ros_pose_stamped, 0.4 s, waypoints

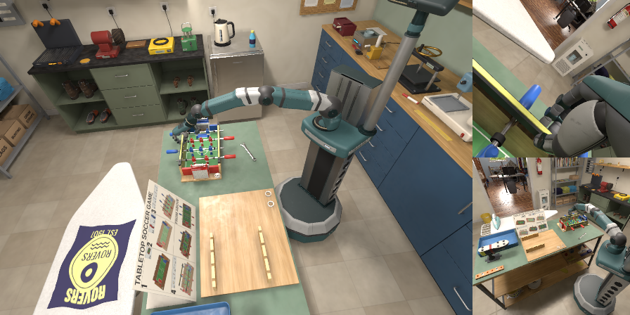R 720 -464 105, 3 -10 -99, 85 -51 7, 9, tips 16 34 124, 22 58 125, 4 58 125. Base. Camera 1021 562 1053, -37 -57 -74, -81 59 -4
pose: {position: {x: 0.7201, y: -0.4645, z: 0.1049}, orientation: {x: 0.870, y: 0.490, z: -0.013, w: 0.049}}
gripper: {position: 0.0090}
thumb: {thumb_x: 0.0161, thumb_y: 0.0337, thumb_z: 0.1241}
index: {index_x: 0.0216, index_y: 0.0576, index_z: 0.1253}
middle: {middle_x: 0.0044, middle_y: 0.0580, middle_z: 0.1250}
base: {forward: 0.0000, left: 0.0000, turn_left: 0.000}

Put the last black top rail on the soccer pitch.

pose: {position: {x: 0.7201, y: -0.4645, z: 0.0953}, orientation: {x: 0.870, y: 0.490, z: -0.013, w: 0.049}}
gripper: {position: 0.0000}
thumb: {thumb_x: 0.0173, thumb_y: 0.0487, thumb_z: 0.1191}
index: {index_x: 0.0207, index_y: 0.0479, index_z: 0.1218}
middle: {middle_x: 0.0040, middle_y: 0.0534, middle_z: 0.1230}
